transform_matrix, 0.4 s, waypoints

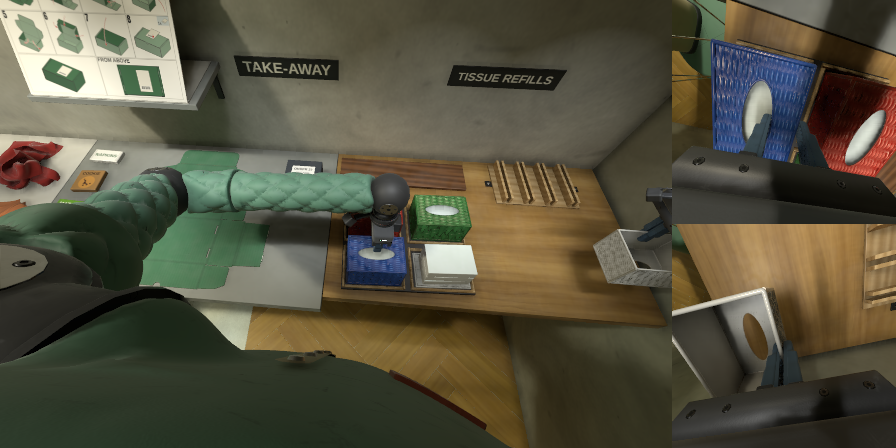R 713 -599 176, 0 0 -100, 98 21 0, 2. L 537 31 109, 0 1 -100, 97 25 0, 36. Base. Camera 129 16 825, 50 16 -85, 30 -95 -1
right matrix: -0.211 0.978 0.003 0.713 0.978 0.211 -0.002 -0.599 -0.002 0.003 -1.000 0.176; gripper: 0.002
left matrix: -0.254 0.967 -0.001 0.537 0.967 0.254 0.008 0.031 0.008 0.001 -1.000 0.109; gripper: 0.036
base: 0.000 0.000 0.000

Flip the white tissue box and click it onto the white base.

right matrix: -0.211 0.978 0.002 0.714 0.978 0.211 -0.002 -0.599 -0.002 0.001 -1.000 0.175; gripper: 0.000
left matrix: -0.254 0.967 -0.004 0.537 0.967 0.254 0.007 0.031 0.008 -0.002 -1.000 0.109; gripper: 0.020
